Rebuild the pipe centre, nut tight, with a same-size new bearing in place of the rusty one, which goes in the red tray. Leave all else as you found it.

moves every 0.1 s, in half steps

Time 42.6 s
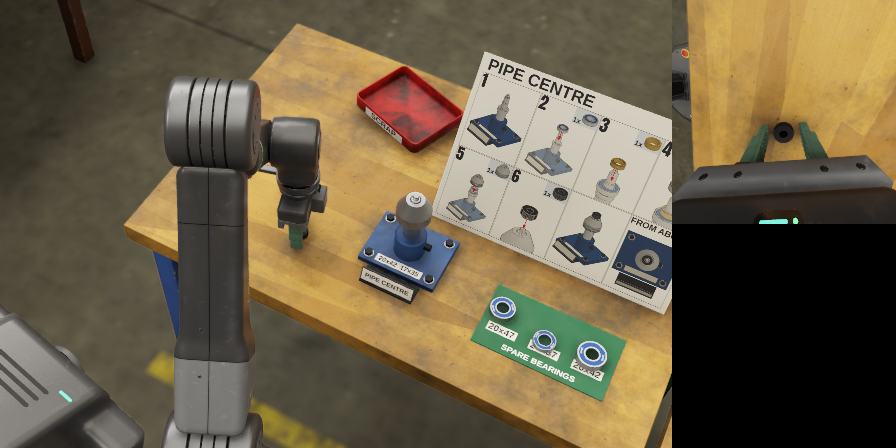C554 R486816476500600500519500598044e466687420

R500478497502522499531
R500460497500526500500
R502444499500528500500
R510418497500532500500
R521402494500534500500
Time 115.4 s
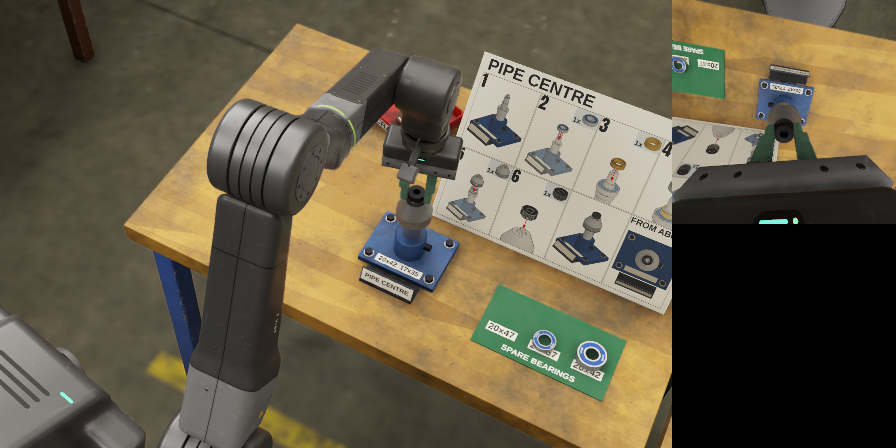C554 R533778467500600500403500525026e483678401

hold
R500498500500500500510
R500498500500500500509
hold
hold
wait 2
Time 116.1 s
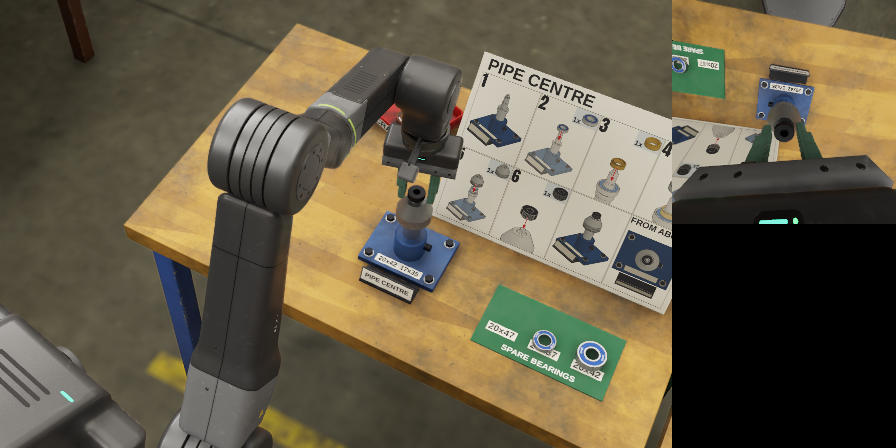C554 R533778467500600500403500525035e483678401

R499498498502474499500
R499498498502432499500
R499498498500402500500
R499500498500392500500
R499500498500392500500
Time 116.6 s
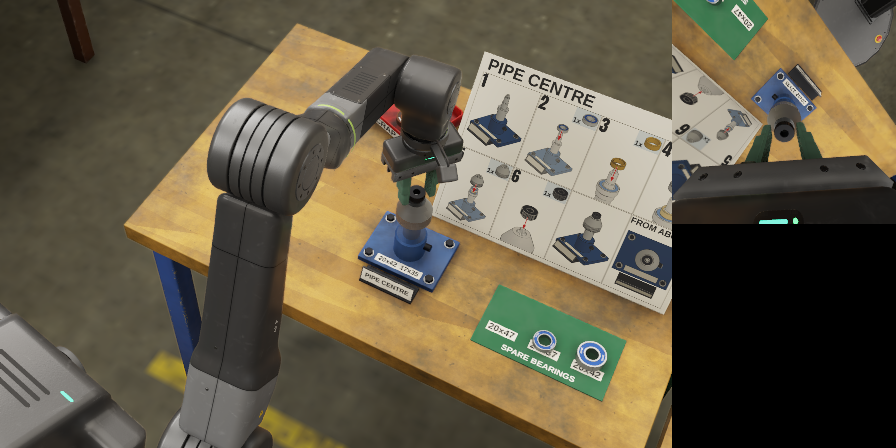C554 R533778467500600500412500452035e483678401

R497498497500392500500
R499498498500390500500
R499498498500390500500
R499498498500392500500
R499498498500392500500
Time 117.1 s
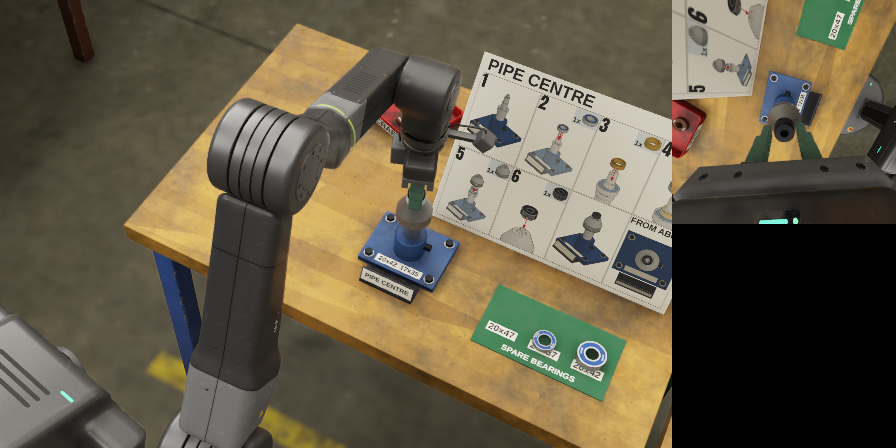C554 R533778467500600500495500400035e483678401

R500498497500392500500
R500498497500390500500
R499498498500390500500
R497500497500392500500
R497500497500392500500
